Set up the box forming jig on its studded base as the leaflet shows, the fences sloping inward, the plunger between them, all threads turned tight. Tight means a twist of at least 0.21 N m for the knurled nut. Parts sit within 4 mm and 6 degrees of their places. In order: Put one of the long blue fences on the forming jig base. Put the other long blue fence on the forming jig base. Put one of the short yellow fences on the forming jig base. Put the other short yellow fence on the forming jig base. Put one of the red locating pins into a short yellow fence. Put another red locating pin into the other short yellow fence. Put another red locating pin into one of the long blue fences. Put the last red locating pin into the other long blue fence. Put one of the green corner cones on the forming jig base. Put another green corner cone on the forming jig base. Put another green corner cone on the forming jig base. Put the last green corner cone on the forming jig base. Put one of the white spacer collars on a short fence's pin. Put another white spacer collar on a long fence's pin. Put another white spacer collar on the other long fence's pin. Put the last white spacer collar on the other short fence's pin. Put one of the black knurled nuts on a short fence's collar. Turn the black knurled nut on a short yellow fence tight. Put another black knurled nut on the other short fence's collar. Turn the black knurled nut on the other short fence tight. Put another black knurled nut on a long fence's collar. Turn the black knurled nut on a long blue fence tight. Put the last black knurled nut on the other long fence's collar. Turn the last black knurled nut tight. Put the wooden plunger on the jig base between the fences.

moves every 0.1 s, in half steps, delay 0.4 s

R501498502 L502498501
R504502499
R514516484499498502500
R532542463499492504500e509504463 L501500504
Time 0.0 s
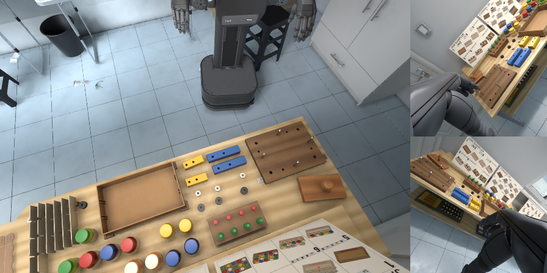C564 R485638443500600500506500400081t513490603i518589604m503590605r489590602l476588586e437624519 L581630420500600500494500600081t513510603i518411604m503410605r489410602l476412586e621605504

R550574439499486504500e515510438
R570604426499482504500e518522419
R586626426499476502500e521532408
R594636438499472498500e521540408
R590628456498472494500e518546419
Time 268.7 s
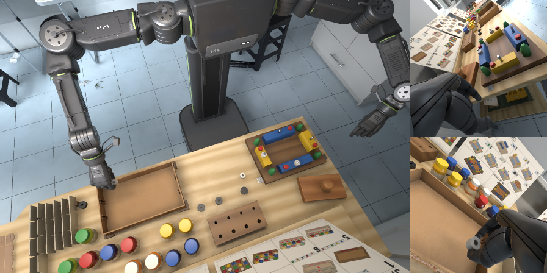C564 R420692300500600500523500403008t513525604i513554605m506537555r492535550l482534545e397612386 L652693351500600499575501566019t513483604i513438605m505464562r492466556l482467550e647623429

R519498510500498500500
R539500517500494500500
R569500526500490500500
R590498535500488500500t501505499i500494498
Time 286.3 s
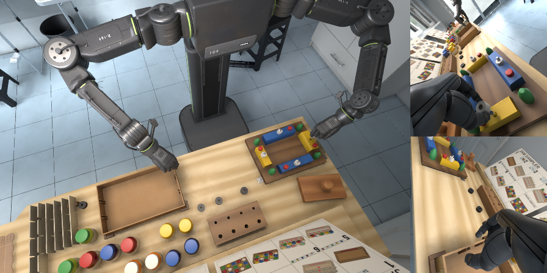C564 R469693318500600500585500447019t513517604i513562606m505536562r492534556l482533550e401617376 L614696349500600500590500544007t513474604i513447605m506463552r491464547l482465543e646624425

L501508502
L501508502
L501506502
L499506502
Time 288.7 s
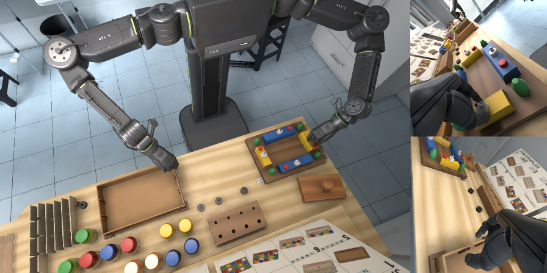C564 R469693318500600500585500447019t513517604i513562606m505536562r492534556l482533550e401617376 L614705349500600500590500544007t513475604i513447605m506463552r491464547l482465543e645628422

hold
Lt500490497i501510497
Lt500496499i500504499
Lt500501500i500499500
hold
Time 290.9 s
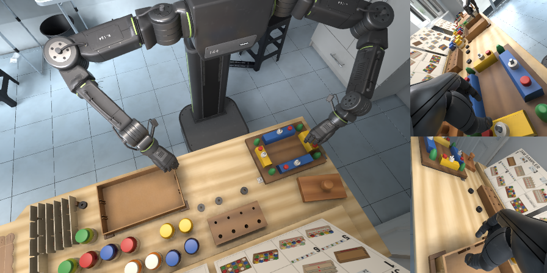C564 R469693318500600500585500447019t513517604i513562606m505536562r492534556l482533550e401617376 L606696343501600500581499558019t513483604i513438605m506463562r492467555l482467550e645624421

L395512430498462501500
L396512428498462501500
L396514428498462501500
L396512428496462501500e417544420
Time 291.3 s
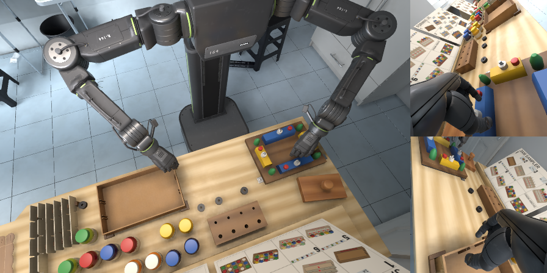C564 R469693318500600500585500447019t513517604i513562606m505536562r492534556l482533550e401617376 L588697330501600501564499577019t513483604i513438605m506463562r492466555l482467550e640622407

L397514430496462501500e408542423
L399514429498460499500
L402518433498458499500
L405520436498456499500
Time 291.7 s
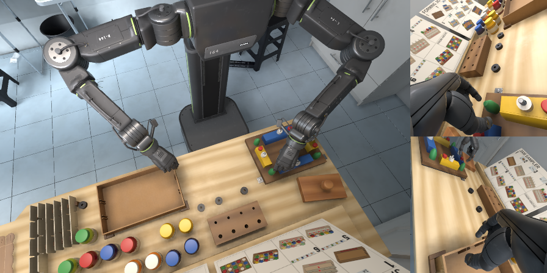C564 R469693318500600500585500447019t513517604i513562606m505536562r492534556l482533550e401617376 L569699317500600501544499590020t513483604i513438605m506463562r492466555l482467550e629627391

L420524446498464501500
L440528460498474501500
L465522478
L485512491498494499500
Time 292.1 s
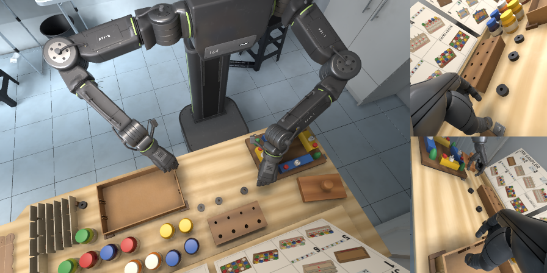C564 R469693318500600500585500447019t513517604i513562606m505536562r492534556l482533550e401617376 L551702304500600501521499598020t513483604i513438605m506463562r492466555l482467550e612634378

hold
hold
hold
L501514504t500502500i500498500
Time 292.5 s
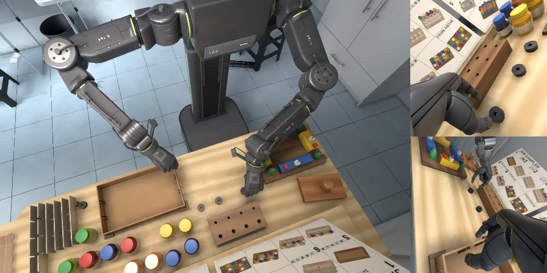C564 R469693318500600500585500447019t513517604i513562606m505536562r492534556l482533550e401617376 L541707297500600501507499600020t513483604i513438605m506463562r492466555l482467550e595640372

L501530504t500504500i500496500
L503544505e486518504
L503548503
L501542504
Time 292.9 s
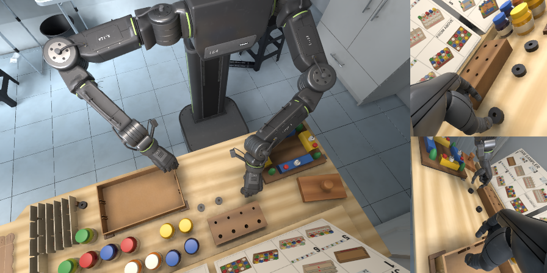C564 R469693318500600500585500447019t513517604i513562606m505536562r492534556l482533550e401617376 L541707297500600500506500600020t513483604i513438605m506463562r492466555l482467550e594641372

L501532502
L501518504
hold
hold
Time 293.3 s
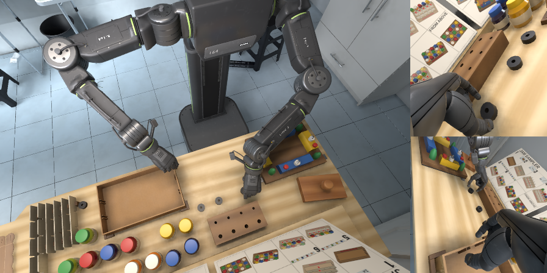C564 R469693318500600500585500447019t513517604i513562606m505536562r492534556l482533550e401617376 L541715298500600500506500600025t513487604i513435605m506463562r492466555l482467550e592644372

hold
hold
Lt500496500i500503500
Lt500494500i500505500
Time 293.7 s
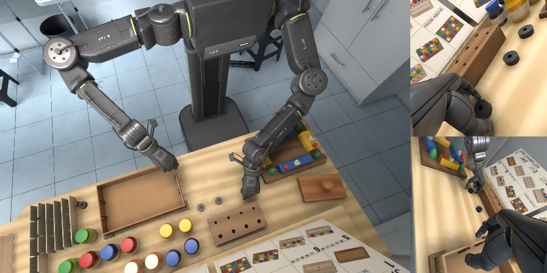C564 R469693318500600500585500447019t513517604i513562606m505536562r492534556l482533550e401617376 L541718298500600500506500600025t513487604i513434605m506463562r492466555l482467550e591646373

Li500505500
Lt500496500i500505500
Lt500496500i500505500
Li500505500
Li500504499
Lt500491498i501510497m500500499r500500498l500500499
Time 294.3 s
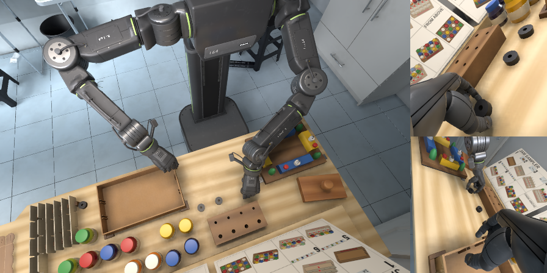C564 R469693318500600500585500447019t513517604i513562606m505536562r492534556l482533550e401617376 L541718298500600500506500600018t513481604i513439605m506463562r492466555l482467550e591646373

Lt501484496i502516495m500500497l501500498
Lt502482495i503516495r500500497
Lt502481495i503517495m500500497l501499498
Lt501482495m500500497r499500498l501500498
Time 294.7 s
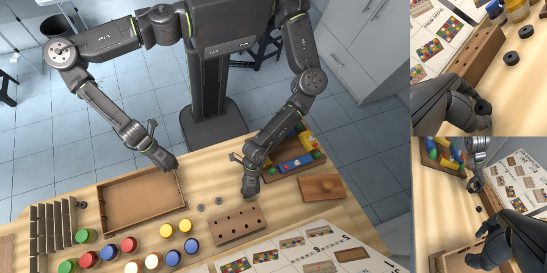C564 R469693318500600500585500447019t513517604i513562606m505536562r492534556l482533550e401617376 L541718298500600500506500600015t513480605i513442605m506463562r492466555l482467550e591646373

L501492502r499500498l500500498
L501480502m500500497r500500498l500500498
L505464503500498500500
L515442511500496500500m500500498r500500498l500500498
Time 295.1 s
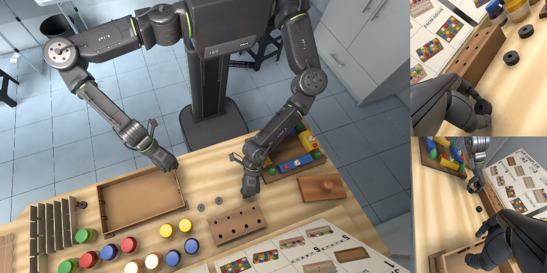C564 R469693318500600500585500447019t513517604i513562606m505536562r492534556l482533550e401617376 L541718298500600500506500600013t513479604i514443605m506463558r492466552l483467547e591646373

L528424522500494500500e554460502
L554420540501492502500t502483495m500499498r500499498l500499499e580456514
L577430556501490502500e597458531
L594450568501488502500e603470548
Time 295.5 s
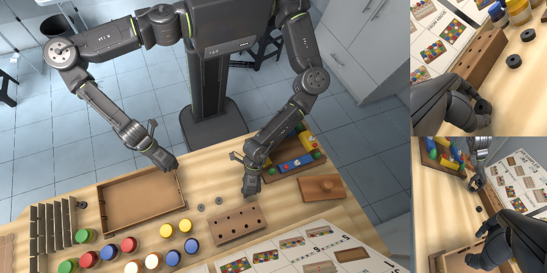C564 R469693318500600500585500447019t513517604i513562606m505536562r492534556l482533550e401617376 L541714298501600500506500600013t513479604i514443605m506463555r492466550l482467545e592645373

L602468575500488500500e602476560
L607480578502490499500r499499499l500499499e596482568
L607484579502490499500e592480575
L609486579502492499500
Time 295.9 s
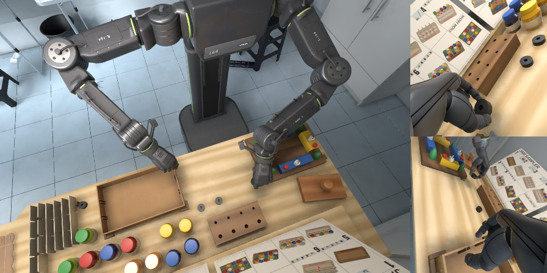C564 R469693318500600500585500447019t513517604i513562606m505536562r492534556l482533550e401617376 L551701305500600499501501600013t513479604i514443605m506462553r492465548l482466544e605638375

L609488579502492499500
L609488579502490499500
L607490579502490501500e567472600
L607490579502490501500
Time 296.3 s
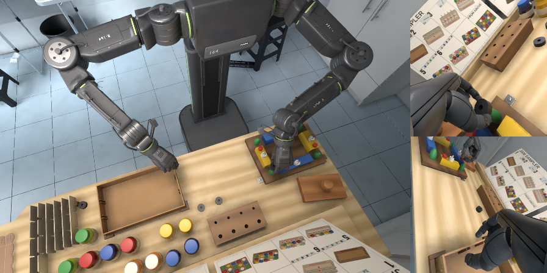C564 R469693318500600500585500447019t513517604i513562606m505536562r492534556l482533550e401617376 L570697318500600499494501600013t513479604i514443605m506462553r491464547l482465543e623634387

L609490579502490499500
L607492578502490499500
L602498575502490499500
L585508563502490499500
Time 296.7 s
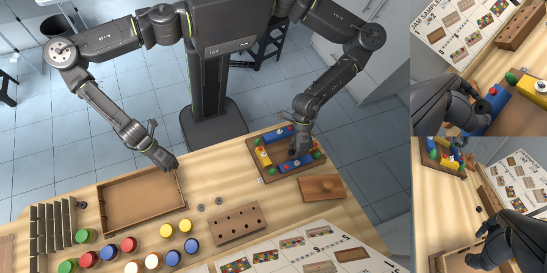C564 R469693318500600500585500447019t513517604i513562606m505536562r492534556l482533550e401617376 L589695332500600499488501599013t513479604i514443605m506462553r491464547l482465543e637630404

L562516548
L536514528
hold
hold
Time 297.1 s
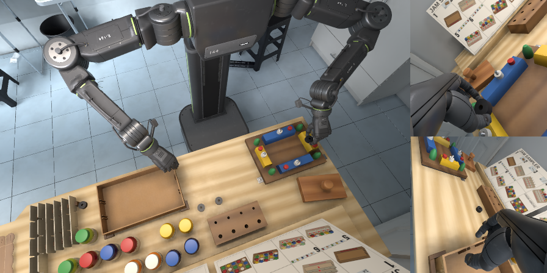C564 R469693318500600500585500447019t513517604i513562606m505536562r492534556l482533550e401617376 L608694345500600499482501598013t513478604i514443605m506462553r491464547l482465543e645626424

hold
hold
L501500502
L501504502
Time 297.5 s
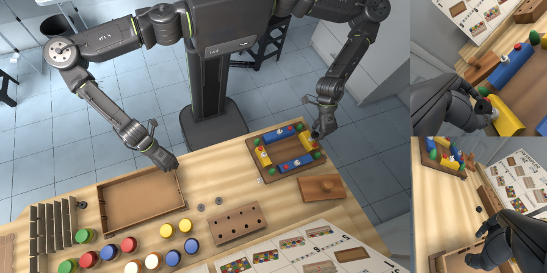C564 R469693318500600500585500447019t513517604i513562606m505536562r492534556l482533550e401617375 L614696349500600500480500598013t513478604i514443605m506462553r491464547l482465543e647625432

L501508502
L499510502
L499510502
L501508502498500501500
L501506502
L501506502
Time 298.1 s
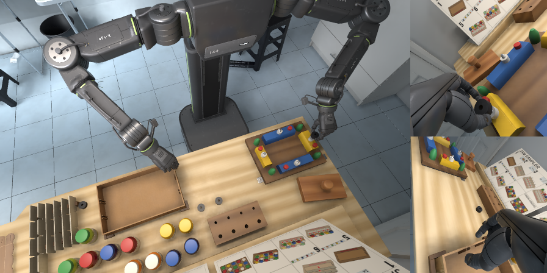C564 R469693318500600500585500447019t513517604i513562606m505536562r492534556l482533550e401617375 L614697349500600500480500598013t513478604i514443605m506462553r491464547l482465543e647625432

L501506502
L498506501
L498506501
L499508502
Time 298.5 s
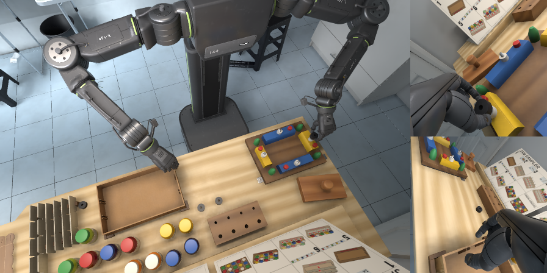C564 R469693318500600500585500447019t513517604i513562606m505536562r492534556l482533550e401617375 L614699349500600499480501598013t513478604i514443605m506462553r491464547l482465543e647626432

L501506502
hold
hold
hold
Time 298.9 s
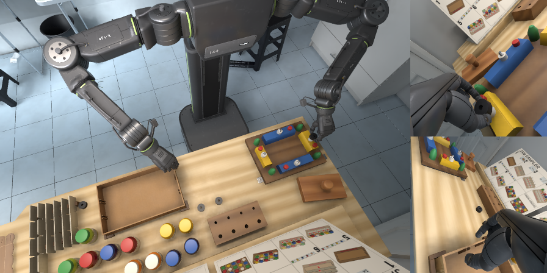C564 R469693318500600500585500447019t513517604i513562606m505536562r492534556l482533550e401617375 L614700349500600499480501598013t513478604i514443605m506462553r491464547l482465543e647627432

Lt501491498i501509498
Lt500499500i500500501
Lt500501500i500499500
Lt500501500i500499500
L501502502t500501500i500499499
Lt500501500
L501500502
L498500501
L511502503
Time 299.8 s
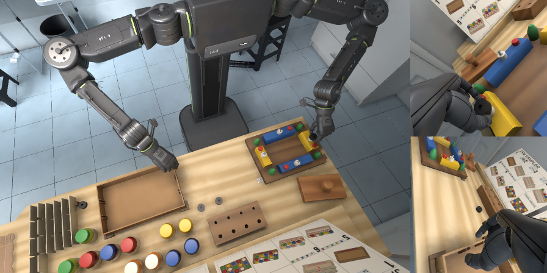C564 R469693318500600500585500447019t513517604i513562606m505536562r492534556l482533550e401617375 L614701349500600499480501598016t513480604i513441606m506462553r491464547l482465543e646627432

L533500508
L538500527t500501500m500500501r500500501l500500501
L520498553m500501503l500501502
L496500547m500501506r500502505l501502503e504486530
L481500505i499500500m500501506r500500504l500501502e499500488
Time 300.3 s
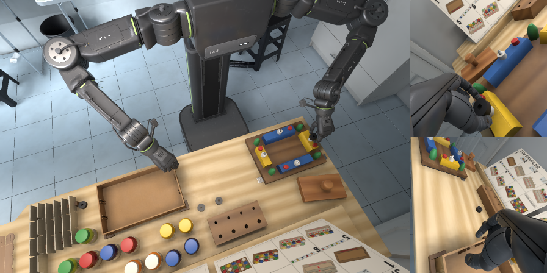C564 R469693318500600500585500447019t513517604i513562606m505536562r492534556l482533550e401617375 L614701349500600499480501598017t513481604i513440605m506462553r491464547l482465543e646627432

L470500471m499500505r500500502l501502503e497508457
L457500468i500499500r500500502
L441498488i501498501m500500502l501501502
L439498520i502504500m500500501
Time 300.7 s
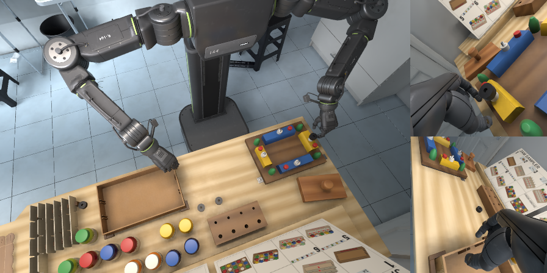C564 R469693318500600500585500447019t513517604i513562606m505536562r492534556l482533550e401617375 L618701356500600499480501598018t513482604i513440605m506463556r491465549l482466545e647625439

L459496502i502508500r500500502
L492498438i501510499l500499501
L518500417
L527500460i499500500
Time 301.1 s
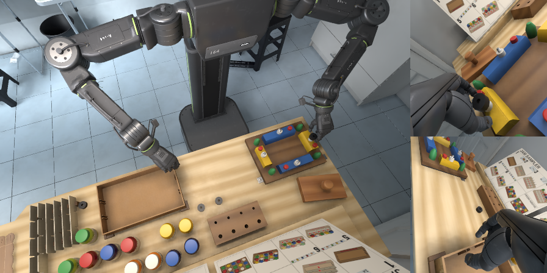C564 R470693318500600500585500447019t513517604i513562606m505536562r492534556l482533550e401617375 L613702351500600499480501598021t513482604i511433606m505463561r491466553l482468548e647627432

L533498514m500500501l500500501
L542496533t499500500r500501501
L552498516i500499500
L558500485t492500500e502486499
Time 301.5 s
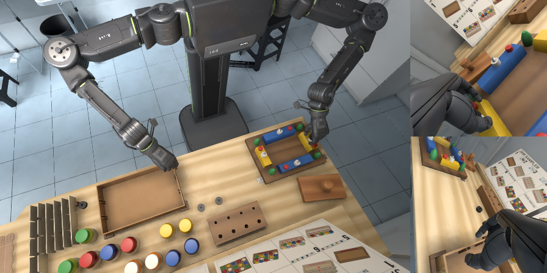C564 R469693318500600500585500447019t513517604i513562606m505536562r492534556l482533550e401617376 L609701345500600500480500598017t513482604i513441605m505464561r491466555l482467549e645629425

L542500502t491494499
L510500563t494490499
L483500585t499493499
L472496542t502499500
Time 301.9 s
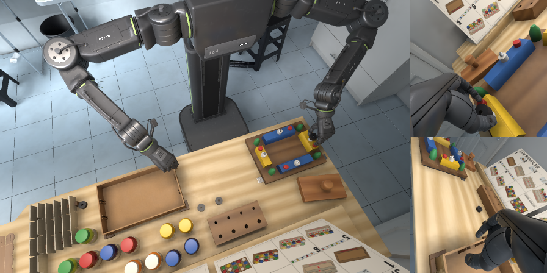C564 R469693318500600500585500447019t513517604i513562606m505536562r492534556l482533550e401617376 L615701347500600499480501598023t519487605i512440605m505464562r491466555l482467550e646627430

L466498488
L457500470
L445500487
L441498519i502505500
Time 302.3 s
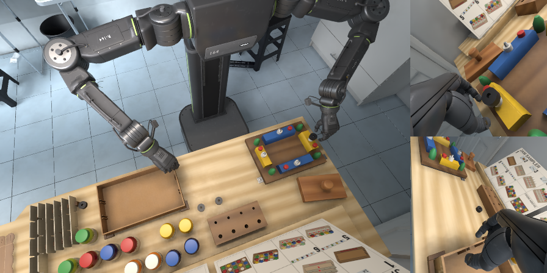C564 R470693317500600500585500447019t513517604i513562606m505536562r492534556l482533550e401617375 L619702354500600499480501598017t510481604i513439605m505464562r491467556l482467550e647625437

L459498502i502508499
L491500440i501510499e490504437
L518500417i500504499
L527498462i500499500
